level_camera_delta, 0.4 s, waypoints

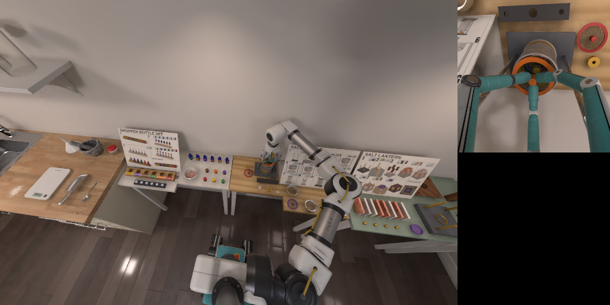R 268 870 535, 12 99 7, -77 5 63, 8, tips 0 -11 198, 7 4 198, -9 5 198. Base. Camera 1879, 0 82 57, 100 0 0

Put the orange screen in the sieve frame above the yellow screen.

R498507501500500500492t500508497i490493496m510493496 B500500500
